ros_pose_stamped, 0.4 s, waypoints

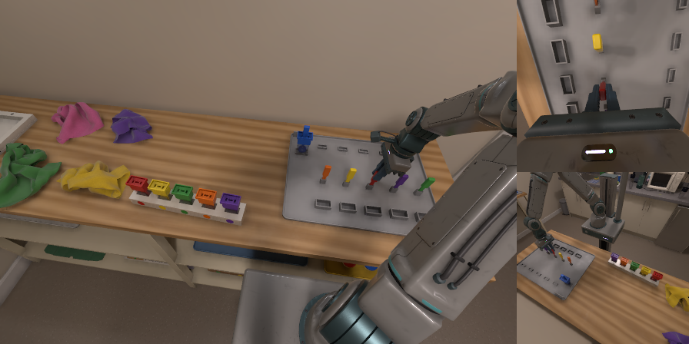R 521 -151 947, 1 15 -99, 100 -1 1, 11. Base. Camera -2 161 1572, 60 9 -79, 15 -99 0
pose: {position: {x: 0.5211, y: -0.1507, z: 0.9465}, orientation: {x: -0.707, y: -0.703, z: -0.057, w: 0.051}}
gripper: {position: 0.0111}
base: {forward: 0.0000, left: 0.0000, turn_left: 0.000}

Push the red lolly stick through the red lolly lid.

pose: {position: {x: 0.5173, y: -0.1331, z: 1.0365}, orientation: {x: -0.708, y: -0.702, z: -0.056, w: 0.053}}
gripper: {position: 0.0001}
base: {forward: 0.0002, left: 0.0000, turn_left: 0.000}
